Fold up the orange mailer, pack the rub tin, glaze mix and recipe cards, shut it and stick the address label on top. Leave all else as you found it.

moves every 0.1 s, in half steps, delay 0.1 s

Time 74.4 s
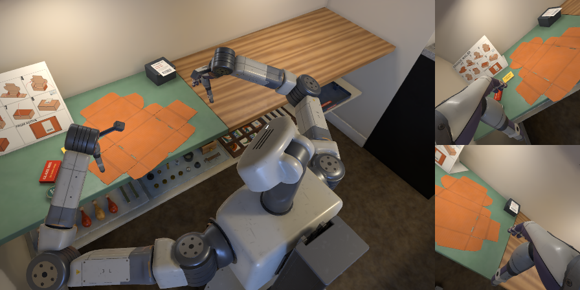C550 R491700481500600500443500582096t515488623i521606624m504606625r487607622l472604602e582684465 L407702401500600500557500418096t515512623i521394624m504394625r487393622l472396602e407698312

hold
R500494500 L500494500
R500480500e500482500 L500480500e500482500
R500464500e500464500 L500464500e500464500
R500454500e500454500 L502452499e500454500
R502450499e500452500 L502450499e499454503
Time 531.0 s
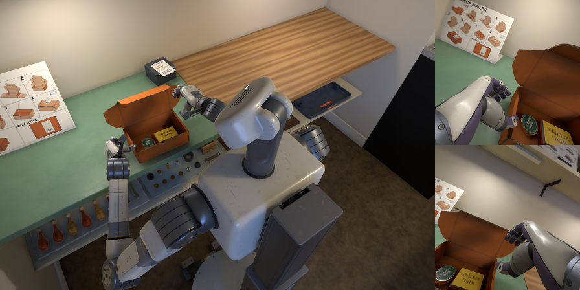C550 R469705468450581532465448578050t515513624i521579625m504578625r488579622l473580609e554742449 L416740446532557576592499461047t515484624i521423625m504422625r488422622l473420609e434748325

R526508528465498516500t500506500i500496500m500498500
R525510534468498517500t500497500i500503500m500502500
R524514539469500519500
R526516545469500521500
R526518552470502523500 L497494502
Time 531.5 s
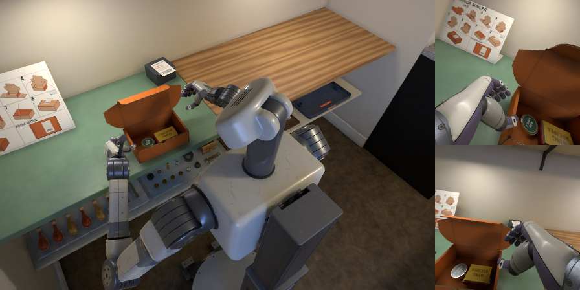C550 R476707475437577505470469590044t515518624i521577625m504578625r488579622l473580609e561747446 L416740446532557576592499461047t515484624i521423625m504422625r488422622l473420609e434748325

R525520565474506525500 L494468502
R525522572475510527500 L474450498506500498500t495500500
R526524577476512529500 L446446491515500494500t501500500
R523524576479512529500 L423452487523500491500t505500500e470472474
R520524576480512528500 L413458489525500490500
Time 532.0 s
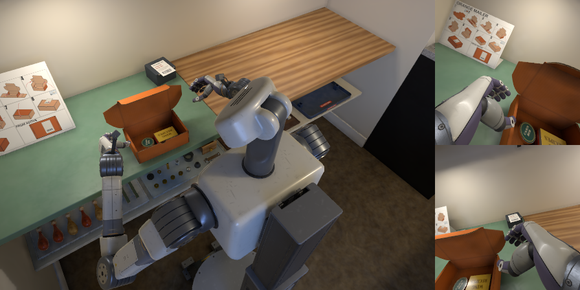C550 R482712492420559492480487597047t515516624i521578625m504578625r488579622l473580609e567751440 L410731445533553578592500461047t510484624i521423625m504422625r488422622l473420609e430746325

R508522569481516530500e503508483 L413462504525500490500
R489520556487520531500e505508487 L424462527525500490500
R473518542490522528500e498508487 L437464543522498490500
R463514535494522526500e483508482 L452470547519498492500
R467510523496518522500e479506483 L470482537511500495500
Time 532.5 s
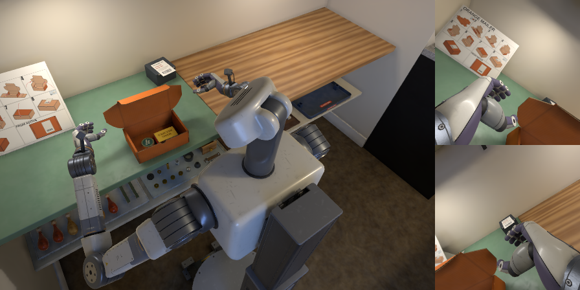C550 R482716509406535498497498600047t515516624i521578625m504578625r488579622l473580609e568754436 L390719449537531587592500461046t514484624i521423625m504422625r488422622l473420609e423740327

hold
R497500499 L498498504
L502498499501498502500
R500500500
L500502500
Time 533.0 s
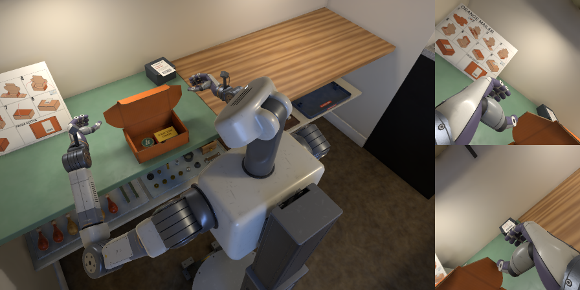C550 R477717512403526504505500600047t515516624i521578625m504578625r488579622l473580609e566754433 L386717454538526589592500461046t514484624i521423625m504422625r488422622l473420609e421739332

R488500496e497500502 L507502507
R470500489500502500500e493498505 L524500520
R458500480500504500500e488496503 L537500530500496500500
R454500476500506500500e482498498 L543502531500494500500
R454500471500508500500e474500491 L545502530500492500500
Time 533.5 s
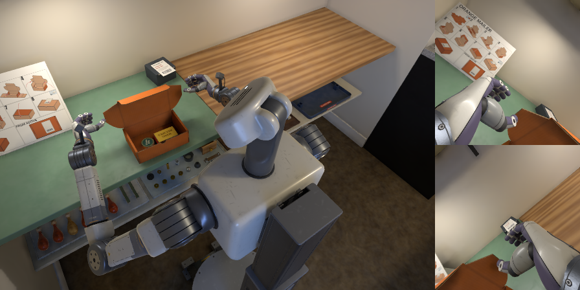C550 R472717510404526506506500600047t515516624i521578625m504578625r488579622l473580609e564754434 L390717458536526590593500462046t514484624i521423625m504422625r488422622l473420609e424741336

R451500471500510500500e468500488 L546500532500490500500
R451500471500512500500e465500488 L546498532500488500500
R450500473500514500500e461500485 L546500532500486500500
R457500476500518500500e457500479 L541500528500480500500
R466500475500526500500e451500468 L535502520499472498500e575528550
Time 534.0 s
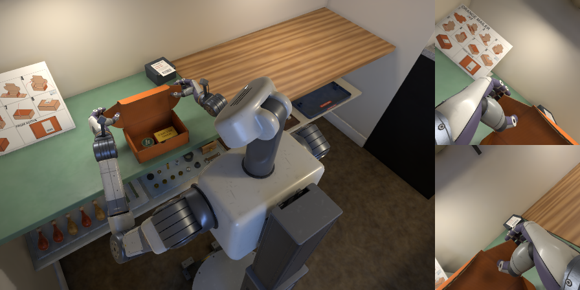C550 R459717503405526515516500599047t515516624i521578625m504578625r488579622l473580609e556754431 L402717466527526593596500472046t514484624i521423625m504422625r488422622l473420609e437749348

R476500475500534500500e450500462 L531502510499466498500e570522542
R478500471500536500500e451498463 L533500506500466500500e565516535
R474500469500534500500e453494469 L538500510500468500500e560512534
R469500468498532501500t500499500e452488479 L543500514500468500500l500504501e554506536
R481502479498518501500l500495501e481490504 L528500510502482499500t501500500l500505501e515500514
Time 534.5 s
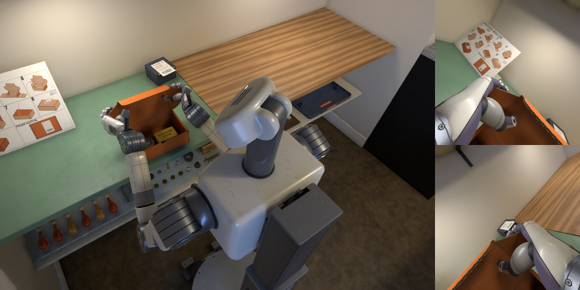C550 R453717498413526542543499590047t515516624i521578625m504578625r488579622l472584608e544753423 L409717469500526596600500500046t514484624i521422625m504422625r488422622l472416608e454754359

R509502503500494500500l500496501e535498541 L492502496502506499500l500504501e446490471
R537500518500478500500m500499500e584502571 L466502475500522500500l500503501e408484437
R556500518498474501500e611496582 L458500456500526500500e412482420
R569500509498478501500e614494565 L463498443500522500500l500501500e431484416
R574498503500484500500l500501500e601496535 L468498435500516500500l500499499e448484417
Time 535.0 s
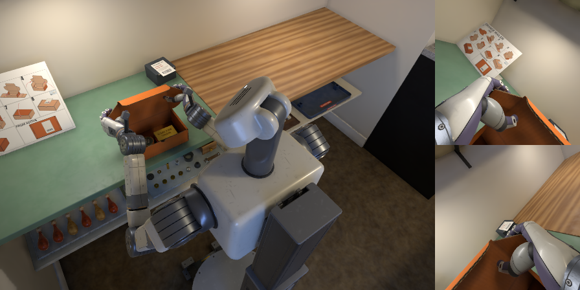C550 R457717498411526538539500592048t515515624i521578625m504578625r488579622l472579610e555752434 L407717465504526596600500495046t515484624i521423625m504422625r488422622l472421610e443752350

R573500501e581500512 L468498435499506498500l500498499e464486425
R571498508499504496500e560500503 L461500439497496499500
R564500519497514492500e534500501 L453500449493486500500
R556500529497522492500e510500500 L450500462491478501500
R536500538497526492500e482498505 L451500485491474501500
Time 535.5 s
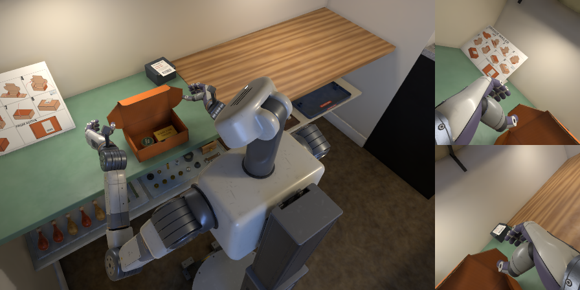C550 R476717499411528535537500593048t515515624i521578625m504578625r488579622l473580610e575752439 L397717449506528596600500493046t515484624i521423625m504422625r488422622l472420609e434749333

R506500544495528493500e452494511 L457500512490472500500
R490500538497522495500e449492511 L471500525493478500500
R491500518498512497500 L487500516
hold
hold
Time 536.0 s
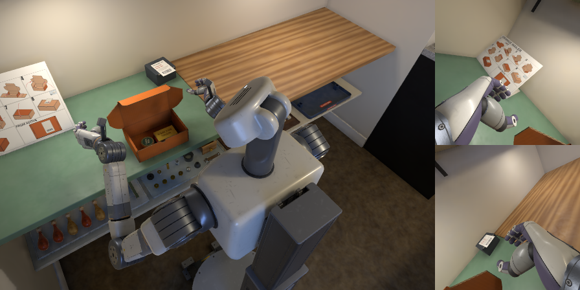C550 R480717509421534551554500584048t515515624i521578625m504578625r488579622l473580610e567751441 L387717450488534593599500512046t515484624i521423625m504422625r488422622l472420609e435749342

hold
hold
L499502503
L499502503
R500500500
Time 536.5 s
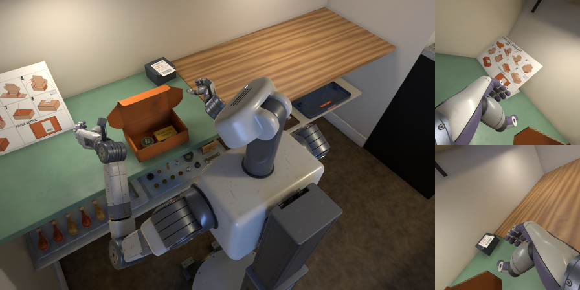C550 R480717509421534551554500584048t515515624i521578625m504578625r488579622l473580610e567751441 L387717450488534593599500512046t515484624i521423625m504422625r488422622l472420609e435749342

hold
hold
R486500512500498500500 L500500517500498500500
R472500519500496500500 L503500532
R469502504500496500500 L515502529
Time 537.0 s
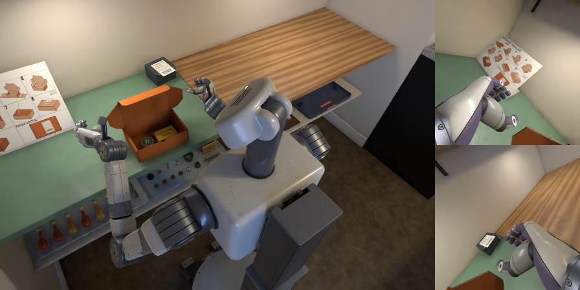C550 R478717510421534550554500584048t515515624i521578625m504578625r488579622l473580610e566750441 L387717452488534593599500513046t515484624i521423625m504422625r488422622l472420609e435749344

R473500482500496500500 L528500512
R484496465500494500500 L538498496500504500500
R491494458500492500500 L541496489500508500500
R487496460500492500500e503504493 L542496493500508500500t500502500
R482498464500492500500e499502496 L542496501500508500500t500503501
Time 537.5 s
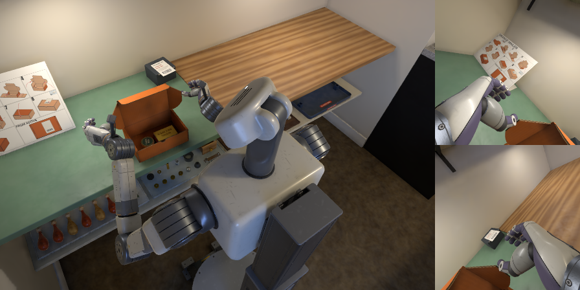C550 R473716503418534546549500587046t514517624i521578625m504578625r488579622l473580610e563751440 L396717454490534593600500510044t515482624i521423625m504422625r488422622l472420609e438751346

R479498473500486500500e503500501 L539496507500512500500
R478498479500480500500t501497501e510496508 L532496512500518500500t501505501
R479498490499472498500 L519498514499526498500
R483498500499466498500 L508498516497534499500
R483498504501464497500t501497500 L504498517498538501500t502504500e440464468
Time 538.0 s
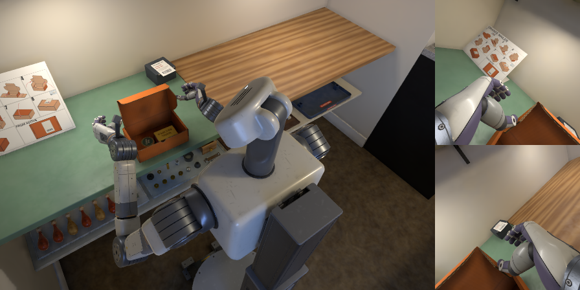C550 R467716498411535530532500595046t514517625i521578625m504578625r488579622l473580610e565750441 L404716456507535593600500493046t514483625i521423625m504422625r488422622l472420609e437750344

R483500504501464497500t502497500 L504500517498536501500e441460470
R482500502499464498500t502496500 L504500517497536499500
R482498502499464498500 L507498517497538499500
R481498501499464498500 L507498517498538501500
R483498500499464498500 L507500517498536501500
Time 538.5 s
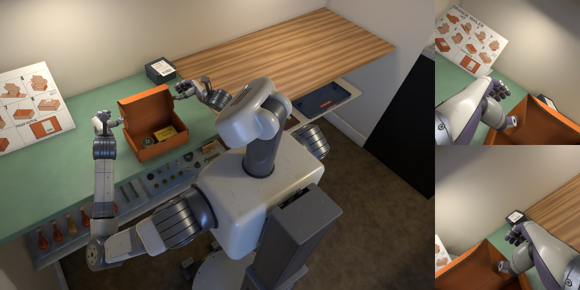C550 R462716497407537500500500600047t515516624i521578625m504578625r488579622l473580610e575743451 L407716461537537585592500460047t515485624i521423625m504422625r488422622l472420609e422739337

R483500500501464497500e530452547 L506500515499536498500
R484500501501464497500 L506498515499536498500
R484500501499464498500 L506498515498536501500
R483500500499464498500 L507500517498536501500
R483500500502464499500 L507500517498536501500
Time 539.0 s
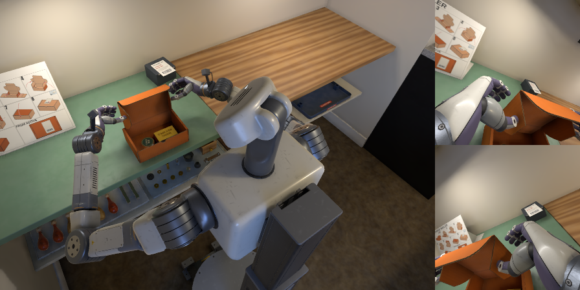C550 R458716496413539469467500594048t515515624i521578625m504578625r488579622l473580610e581731463 L409716464563539568573500432048t515486624i521423625m504422625r488422622l472420609e411727337

R483500500502464499500 L508500516498536501500t502501500
R483500500499464498500t500499500 L508500516498536501500t501500500
R482498498499464498500 L511498517498536501500
R482498498502466499500t500501500 L511498517499534503500t501499500
R483498497502470499500 L509500513501532502500
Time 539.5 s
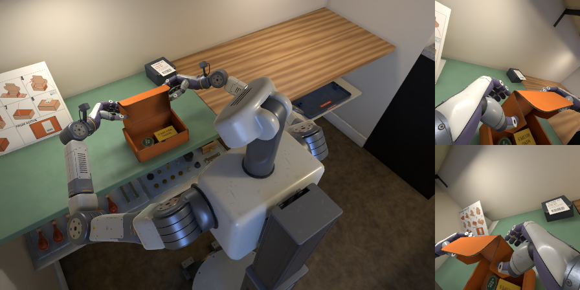C550 R454716495428540443438500578050t515513624i521578625m504578625r488579622l473580610e577721470 L412716468581540543547500412049t515486624i521423625m504422625r488422622l472420609e410723350

R489500495502480499500t501502500 L507500507500520500500t502498500
hold
R501500497500500500500t501503500
Lt501498500
R501502497500500500500 L502502499
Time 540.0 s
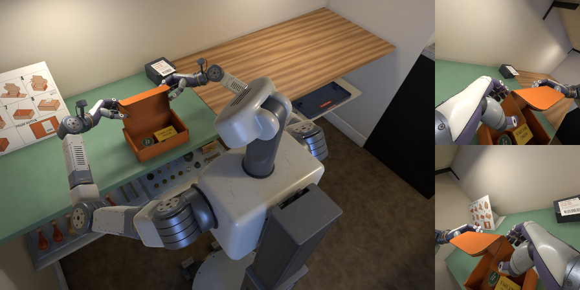C550 R452716494436541435429500570048t515515624i521578625m504578625r488579622l473580610e571720471 L413716468586540533536500407048t515485624i521423625m504422625r488422622l472420609e411721357

R505508489503494501500 L509508492501504502500
R509516477505488504500 L518514480505508504500
R512518472516490509500 L520518476512508511500t501499500
R512516475523494513500e525520488 L518518476521506517500
R513514477527498515500 L516514477525502519500
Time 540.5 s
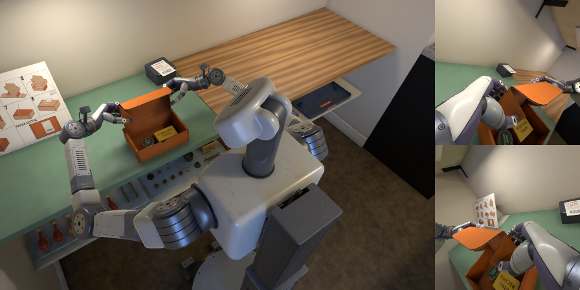C550 R455719490438543434425491565047t515516624i521578625m504578625r488579622l473580610e573723470 L416719465585543531531508405047t516484624i521422625m504422625r488422622l472420609e412723354

R513512479529500514500 L515512480526500521500
R513512479529500514500 L514512481525500522500e511524463
R510512483526500514500i501499500 L513512484522500519500t499499500
R507508488516500509500 L508508490514500510500
Ri501498500
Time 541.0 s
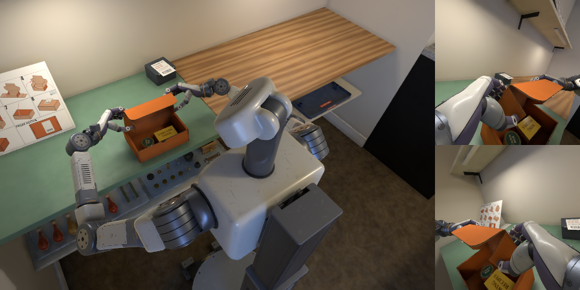C550 R458722485432550446427466560047t516516624i521579625m504578625r488579622l473580610e580728465 L419722460576550541527533410047t516484624i521421625m504422625r488422622l472420609e415730345

hold
L501502502500500500500
R499502498501500502500t499501500 L502504499501500502500i499502499
R503510491512502507500i499497500 L506510491510498510500t499500500i499503499
R508518480524502510500 L509518482520498518500i499503500
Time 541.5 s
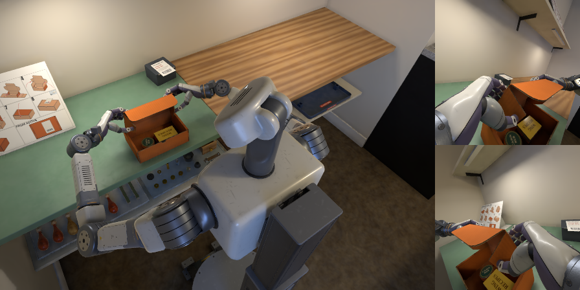C550 R458722485432550447428464559047t516516624i522578625m504578625r488579622l473580610e580729465 L420722459576550542526536410047t516484624i521421625m504422625r488422622l472420609e416731345

R512524475531504513500 L513526477525498522500
R513528477532504515500 L513530477525496522500t499499500
R513532479532502515500i500498500 L513532479527496522500i500503500
R512532482530502516500 L509532482527498522500
R516530492526502514500 L499530481522498519500
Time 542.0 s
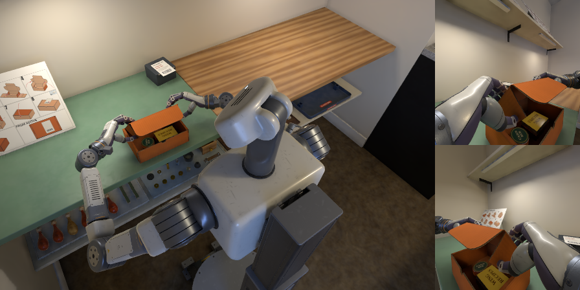C550 R461729480424553463435440548047t514516624i521578625m504578625r488579622l473580610e586737457 L422729454564553556519560422048t515485624i521422625m504422625r488422622l472420609e423740337

R521524503521502513500 L489524481519498514500i500503500
R521510510514500510500i499497500 L482510484514500510500
R517494515509500506500 L479496490509500506500i501504500
R511478519 L479478497
R506470520 L479468502
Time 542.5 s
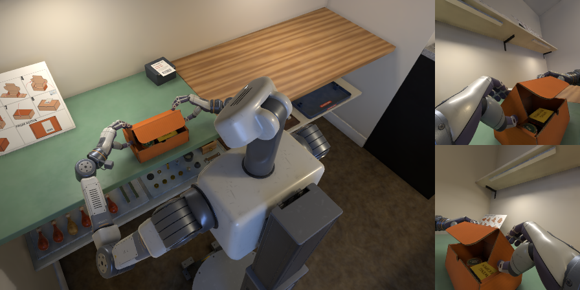C550 R466731482419551472442429539046t515516624i520577626m504578625r488579622l473580610e588744449 L419731451558551564513571431046t514484624i521423626m504422625r488422622l472420609e428745334

R505464521t501500500 L478462503
R505462521t500499500i501500500 L479464505t501501500i499500499
R504462519t500499500i501501500 L479464505i499498500
R504466519 L481466504
R502480511i500501500 L489478502
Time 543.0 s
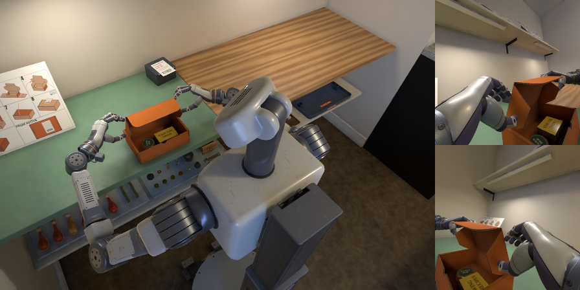C550 R467721487419551472441429539046t515516624i521577626m504578625r488579622l473580610e588739454 L413722452558551563513571431047t515484624i521424625m504422625r488422622l472420609e424741337

R501492504 Li500499500
hold
R500500500 L500500500
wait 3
R502500499 L501498497
Le495496493
hold
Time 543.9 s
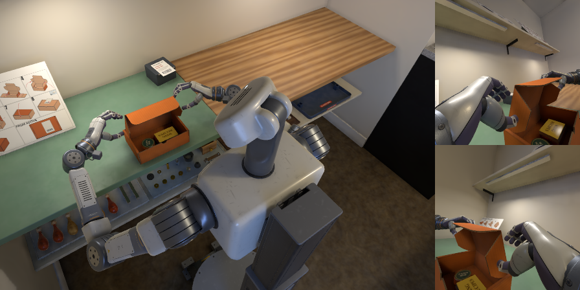C550 R467720488419551472442429539047t515516624i521577625m504578625r488579622l473580610e588738455 L412720452558551563513571431047t515485624i521422625m504422625r488422622l472420609e422740338

hold
hold
R489500502488498493500e499480520 L501500509490500492500
R479498505477498487500e494468533 L505500518480500485500
R473500504474498484500 L510502522475500481500
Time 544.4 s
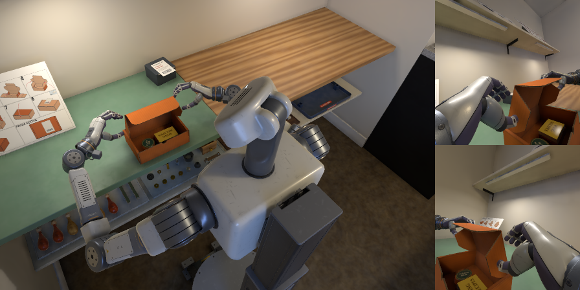C550 R466720488420552469440431540047t515516624i521577625m504578625r488579622l473580610e588737457 L413719452559552562514569429047t515485624i521422625m504422625r488422622l472420609e421738337

R474506494474498484500 L516506520476500482500
R481514479 L527514508
R490524468500500500500 L533524495500500500500
R501534466512500507500 L531532486510500508500
R510538469517500510500t501500500 L523538480515498511500t500499500
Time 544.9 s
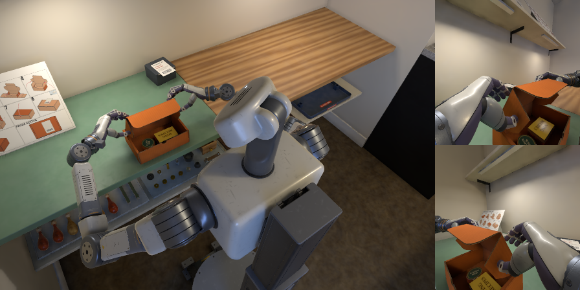C550 R461723485425554460434444549047t514516624i521577625m504578625r488579622l473580610e586733461 L418723455565553554521556420048t515485624i521422625m504422625r488422622l472420609e419737338

R513542477518502512500 L517542479518498512500
R511540480517502510500t502500500 L515540483515500511500
R507526488511502505500 L508526490510500508500t501500500
R502510496504500502500
hold
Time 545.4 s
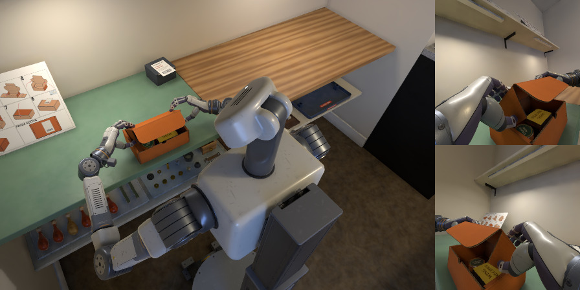C550 R464732479421552469439432541048t514516624i521579626m504578625r488579622l473580610e588742451 L422731451559552562515568428048t514484624i521421625m504422625r488422622l472420609e428744333

Lt502500501i500502500
R498500501501500497500 L497498499t502507501i500495500m500494501r500493500l500493500
R500496500508500487500 L483482492501500502500t502518500i500484500m500482500r500484500l500486498
R500492500516500474500 L467460486t502520499i500483499m500484500
R502490499520500469500i500498499e519432560 L467434486497496502500t502516498i500491499m500492499
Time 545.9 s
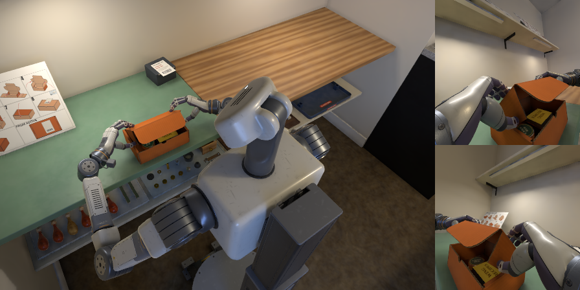C550 R464732479422556470437433539048t515515624i521579626m504578625r488579622l473580610e589740453 L421730450559552562515568429062t515491625i521415626m504415626r488414622l472412609e427744332

R503492501519500470500e509442549 L477418491488492503500t500503500i500499500
R503496501512500482500t501501500 L495430493478488507500t499497500m500501500l500499500
R500498500504500492500t501502500i500496500 L513452494472484509500t498495500
Rt500505500i500497500m500499500r500495500l500496500 L523466494470482509500
Rt500511499i500495500m500498500 L527474496467482508500
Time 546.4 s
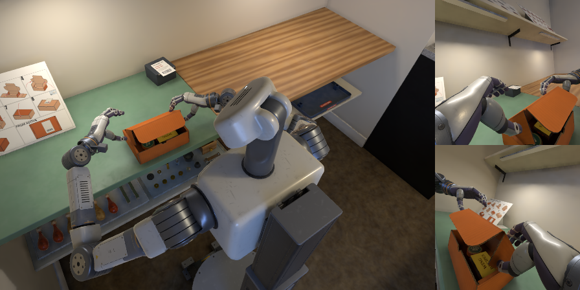C550 R465731480435573478424442531048t516516624i521580625m504578625r488579622l473580610e591729463 L417714447551563558518559421080t516501624i521406626m504407625r488406622l472405607e414731328

Rt500514498i499493500m500497500 L527480501467482508500t500499500
Rt501508499i499494500 L528486505468482507500
Ri500494500m500496500r500497500l500497500 L532490507468482510500
Rt501499501m500497500 L535494512468480510500
Rt500498501i500496500m500498500 L537498516468480510500
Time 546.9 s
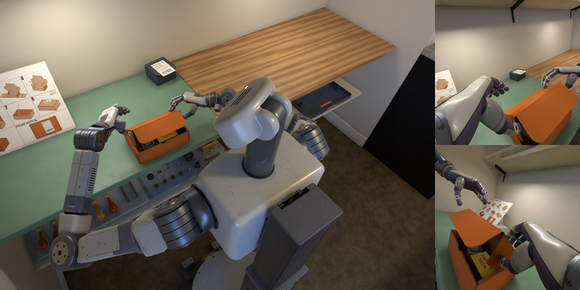C550 R465730480435573478424442531037t515525623i521579625m504576625r488573622l473575610e591729463 L424710447536582544528535411078t515500624i521406626m504407625r488406622l472405607e406718331

Rt500497500r500499500 L538500517468482510500
Ri500498500 L538502517468482510500
Rt501497500 L538502517468482510500
L540504519466482511500
Ri499499500m500500499 L542506520466482511500
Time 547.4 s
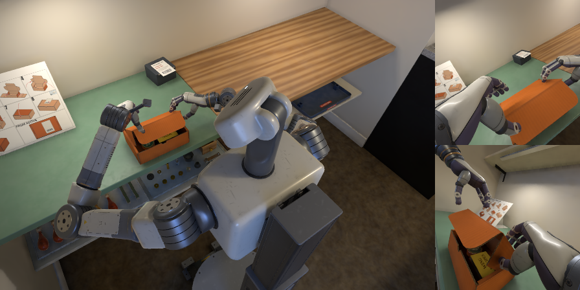C550 R465730480435573478424442531039t514522624i522578626m504575626r488571622l473573610e591729463 L433711451522595523542511410078t515500624i521406626m504407625r488406622l472405607e405712352

L545512523466482511500
L549518525471484510500
Rt500498500 L546532524480490506500
L537544523491494504500
L522546514
